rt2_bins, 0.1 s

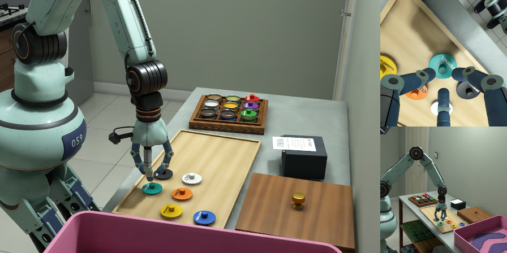R 385 -211 866, 1 0 -100, -22 98 0, 28, tips 0 -22 147, 19 11 147, -19 11 146. Base. Camera 764 -1198 1484, -25 87 -42, 96 27 0

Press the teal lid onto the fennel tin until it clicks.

0 128 128 128 128 128 128 205 128 128 128 128 128 128 128 128 128 128 128 128
